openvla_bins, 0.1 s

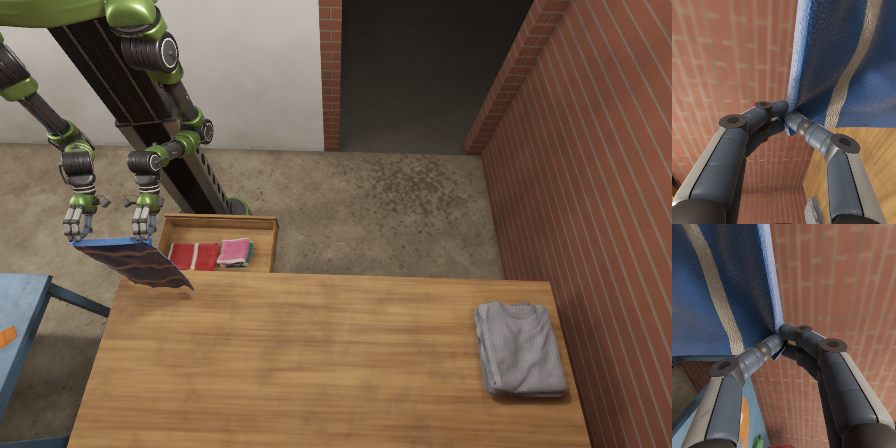R -813 42 1112, 1 94 -34, 0 -34 -94, 0, tips 0 -9 144, 12 3 147, -12 2 145. L -603 40 1114, 1 94 -34, -1 34 94, 0, tips 0 10 143, 12 -3 146, -12 -5 145. Base. Camera 2293, 0 -46 -89

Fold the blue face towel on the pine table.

128 125 131 128 127 127 0 128 128 128 128 128 128 128 128 128 128 125 131 128 128 128 0 128 128 128 128 128 128 128 128 128 128 128 128
